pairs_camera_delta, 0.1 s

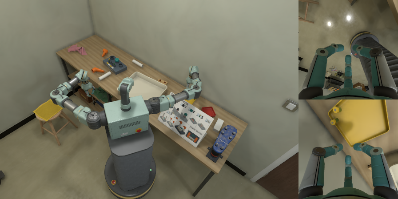R 404 -130 1882, 2 56 83, -99 -11 10, 32, tips 0 -24 146, 21 12 146, -21 12 146. L -548 -51 1730, 2 66 75, 85 -41 34, 26, tips 0 21 146, 18 -10 147, -18 -10 147. Base. Camera 1429, 5 -66 -75

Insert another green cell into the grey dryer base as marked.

R: position x=+50 y=+32 z=+7 rotation rx=-0.1 ry=+7.0 rz=+7.8 grip=+1 thumb thumb_x=+0 thumb_y=+0 thumb_z=+0 index index_x=+0 index_y=+0 index_z=+0 middle middle_x=+0 middle_y=+0 middle_z=+0 | L: position x=+0 y=+0 z=+0 grip=+1 thumb thumb_x=+0 thumb_y=+0 thumb_z=+0 index index_x=+1 index_y=-1 index_z=+0 middle middle_x=+0 middle_y=-1 middle_z=+0 | base forward=+0 left=+0 turn_left=+0.0
